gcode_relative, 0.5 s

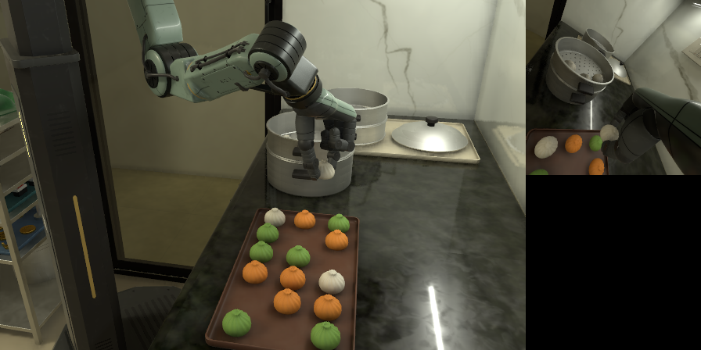R 271 -488 956, 4 -10 -99, 97 26 2, 17, tips 20 31 149, 20 81 150, 8 53 78, -13 50 70. Base. Camera -247 -1131 1336, 46 77 -44, 86 -52 0

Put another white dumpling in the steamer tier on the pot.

G91 G1 X63.7 Y85.9 Z33.0 A0.0 B0.0 C0.0 S2.2
